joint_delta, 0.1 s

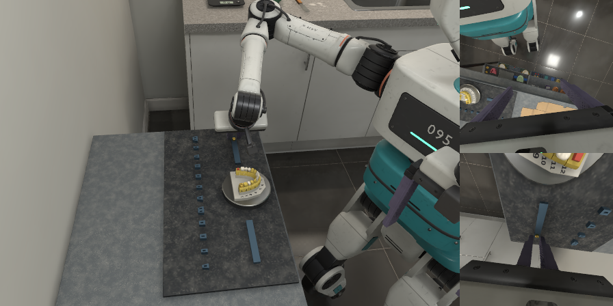R joints 109 66 -118 121 -98 111 -14, 320 -431 896, -23 -53 -82, 92 -40 0, 17. L joints 121 39 -82 115 124 -103 82, 322 137 1094, 0 0 -100, 0 100 0, 128. Torso joints 317. Camera 746 226 1584, -38 -61 -70, -86 51 3

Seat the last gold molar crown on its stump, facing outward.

R500500500500499499499483
